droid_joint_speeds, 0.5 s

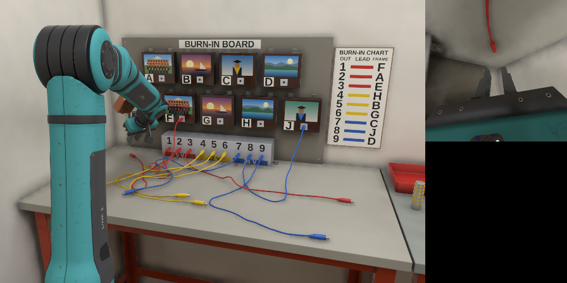R joints -20 7 108 50 41 -77, 724 367 877, 30 65 -70, -91 42 0, 24. Camera -325 -465 1277, 86 41 -30, 43 -90 -1

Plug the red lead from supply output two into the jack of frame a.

[0.00, 0.01, 0.01, 0.02, -0.02, -0.03, 0.79]
